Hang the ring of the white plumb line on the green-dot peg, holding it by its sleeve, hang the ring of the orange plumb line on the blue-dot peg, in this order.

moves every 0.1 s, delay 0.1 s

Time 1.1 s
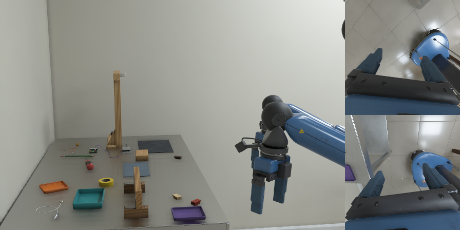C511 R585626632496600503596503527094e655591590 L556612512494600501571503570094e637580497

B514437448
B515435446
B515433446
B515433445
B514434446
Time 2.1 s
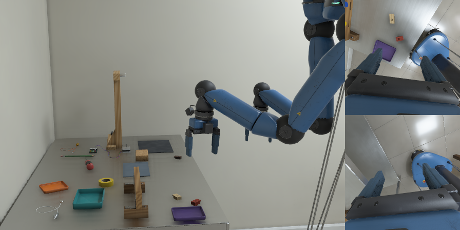C511 R599626731497600504599503487094e646591665 L525612632495600503593503537094e593579586

B510458465
B509465471
B507473477
B505480484
B503488490
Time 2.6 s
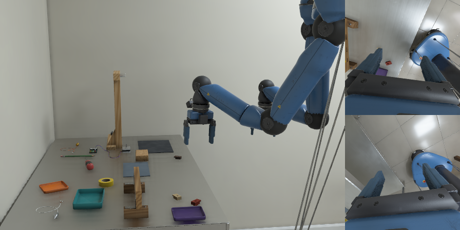C511 R610626758497600504597504476094e650591688 L525612668496600503597503526094e587579617

hold
B503499498
B506497495
B509494492
B512491489
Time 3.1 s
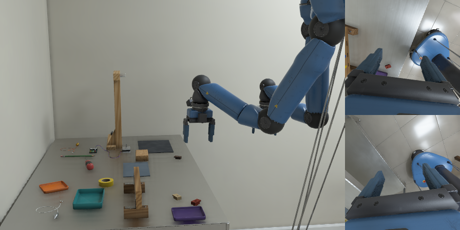C511 R611625761497600505596504474094e650591692 L524611672496600504597503524094e585580622

B516488485
B519486482
B521485479
B524483477
B527481474
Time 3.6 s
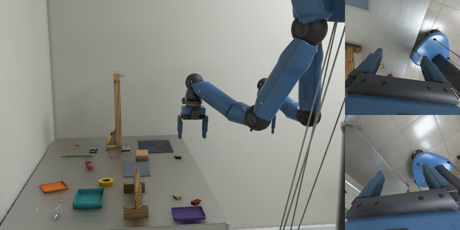C511 R611626774498600505594504467094e646591701 L519612691496600504599503517094e577580635

B529479472
B531477469
B534475467
B535473466
B536473465
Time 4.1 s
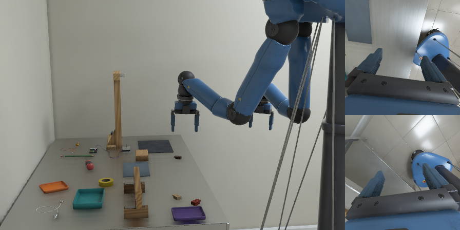C511 R613626794498600505590504456094e639591717 L512612723496600505600503505094e564580660

B537472463
B539472462
B539471462
B539471462
B539470462
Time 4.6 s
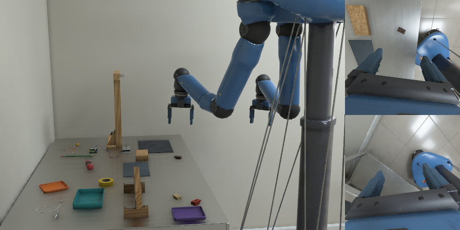C511 R620626819499600505583504444094e634591739 L509612764497600505600503491094e551579693

B539471462
B539471462
B538472463
B536473465
B534475466
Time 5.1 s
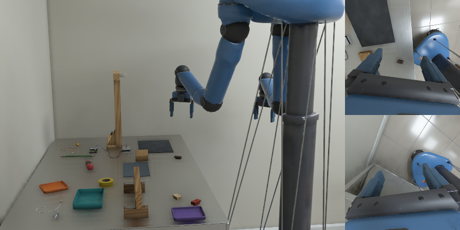C511 R630626844500600505574503432094e632591762 L512612805498600505597503476094e544579729

B533476468
B531477470
B529478472
B527481474
B524483477
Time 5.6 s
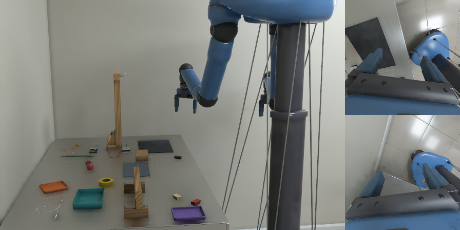C511 R640626862500600505565503424094e633591781 L519612837499600506594503465094e541579759

B521485480
L500499498 B518487482
B515489485
B511492489
B508494492
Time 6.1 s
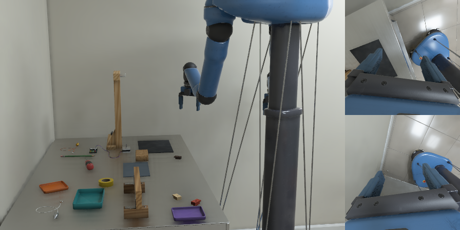C511 R647626872501600505560503420094e635591793 L525612856499600506591503459094e542579778

B505497495
hold
hold
hold
hold
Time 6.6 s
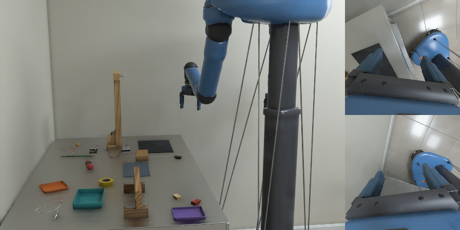C511 R649626873501600505559504419094e635591795 L526612859499600506590503458094e542579782

hold
hold
L497499494504500501460
L492498486508500503460
L485497474509500504460
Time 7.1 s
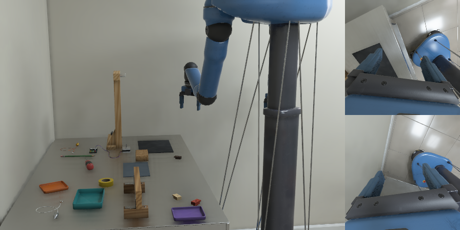C511 R649626874501600505559503419094e635591795 L525611857498599510590506458094e542581780

L480496464508500505500
L475495455506499507460
L471493450505499508460
L470493448504499509467
L469493447503498511500
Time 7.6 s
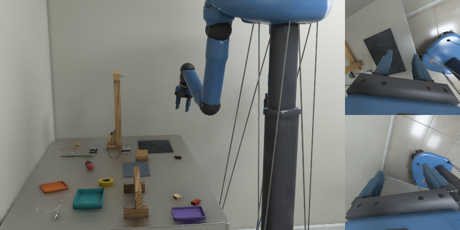C511 R649626873501600505559504419094e635591795 L511608834486596524589523460041e544589757

L470493447500498511500
L470493447497498511500
L469493447495497511500
L470492447493497510500
L470492447491497509500
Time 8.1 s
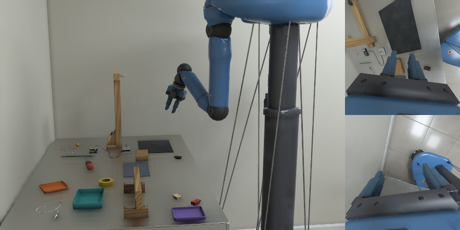C511 R649626873501600505559504419094e635591795 L494604805466592520584539463030e552591737

L469492447489496508500
L469492447488496508500
L470492447487496508500
L470491447487496506500
L470491447486496503500
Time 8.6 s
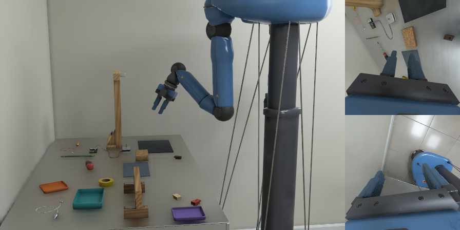C511 R649626873501600505559504419094e635591795 L478600775452588499581543460030e558591732

L469492447485496501500
L469492447486496500500
L469492447487497500500
L469492447488497500500
L469492447488497498500
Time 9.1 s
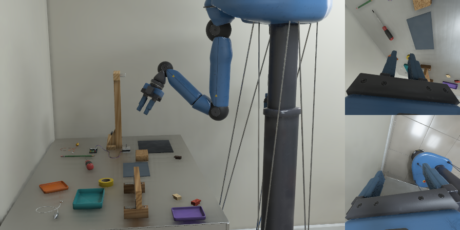C511 R649626873501600505559504419094e635591795 L461595746452584476583534455030e552591738

L469491447489498496500
L469492447491498495500
L468492447492498495500
L468492447492499495500
L468492447493499495500
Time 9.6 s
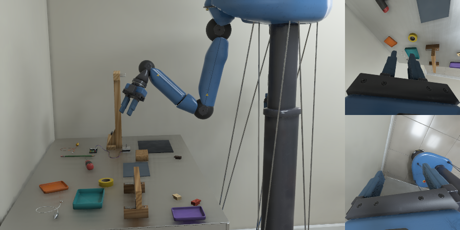C511 R649626873501600505559504419094e635591795 L444591717460582460586519453030e535590739

L469492447494499496500
L469492447495499497500
L469492447495500497500
L468491447496500497500
L468491447496500498500
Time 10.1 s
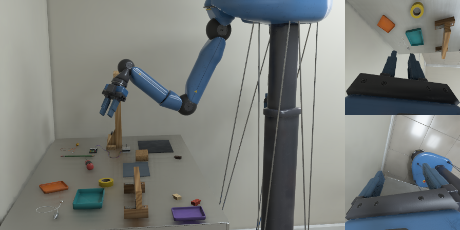C511 R649626873501600505559504419094e635591795 L427587688466580451588508453030e515583731

L469492447496500499500
L469492447496500499500
L469491447495500500500
L469491447495500500500
L469491448496500501500
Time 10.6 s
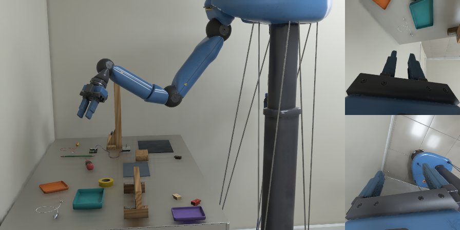C511 R649626873501600505559504419094e635591795 L410583659469577445588502453030e498572718

L470492450496501502500
L472494453495501502500
L477495459495501501500
L481496468496500501500
L487497479
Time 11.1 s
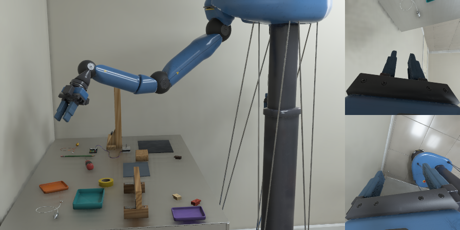C511 R649626873501600505559504419094e635591795 L396580633467572439588500452030e486555705

L492498488499501501500
L496499495499501501500
L498499499
hold
hold
L500500500
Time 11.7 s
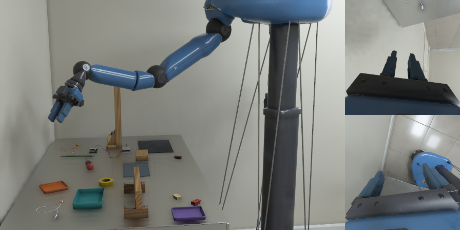C511 R649626873501600505559504419094e635591795 L393580629466571438588500452030e483548702

R500502500 L500502500
R500506500e500507500 L500506500e500506500
R500511500e500513500 L501511500e500512500
R500515500e500517501 L500515500e500517500
R500519500e500519500 L500519500e500519500
R500523500e500520499 L500523500e500520500
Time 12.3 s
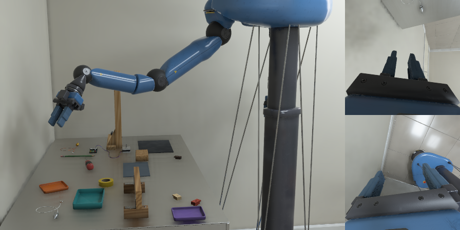C511 R649631873501600505559504419094e635595795 L393585628466571438588500452030e483553702

R500524500e500520499 L500524500e500520500
R500523500e500520499 L500523500e500520500
R500521500e500520500 L500521500e500520500
R501519500e500520500 L500519500e500520500
R501519500e500520500 L500519500e500520500
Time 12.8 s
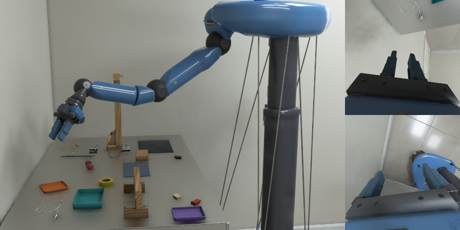C511 R648643873501600505559503419094e635607795 L393598629466571438588500452030e483564702

R500519500e500520501 L500518500e500520500
R500520500e500520500 L500519500e500520500
R500519501e500520501 L500519500e500520500
R500520500e500520500 L501520500e500520500
R500519500e500520500 L501519500e500520500
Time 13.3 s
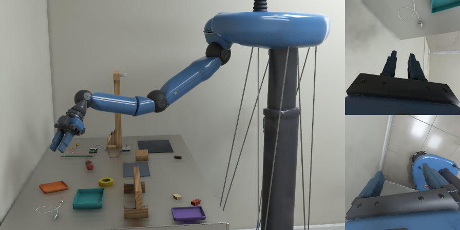C511 R649655873501600505559504419094e635618795 L393609629466571438588500452030e483576702

R500520500e500520500 L500520500e500520500
R500519500e500520500 L500519500e500519500
R500518500e500520500 L500518500e500519500
R500519500e500520500 L500519500e500519500
R500520500e500520500 L500520500e500520500
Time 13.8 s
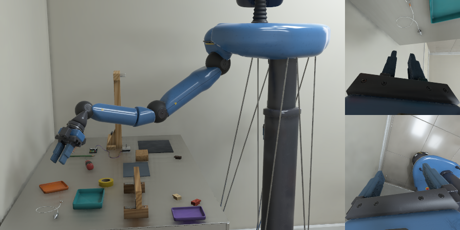C511 R649665873501600505559504419094e635629795 L393620629466571438588500452030e483587702

R500520500e500520500 L500520500e500520500
R500520500e500520500 L500519500e500520500
R500520500e500520500 L500519500e500520500
R500520500e500520500 L500520500e500520500
R500519500e500520500 L501519500e500520500
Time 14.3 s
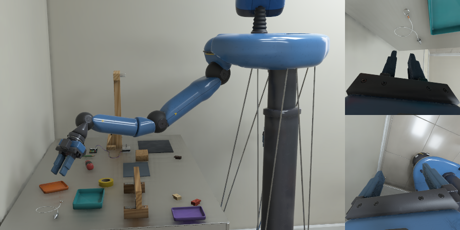C511 R648677873501600505559504419094e635640795 L393631629466571438588500452030e483598702

R501519500e500520500 L501519500e500520500
R501519500e500520500 L500519500e500519500
R500517500e500520501 L500517500e499519500
R500513500e500520502 L500513500e499519500
R500509500e500514502 L500509500e499513500
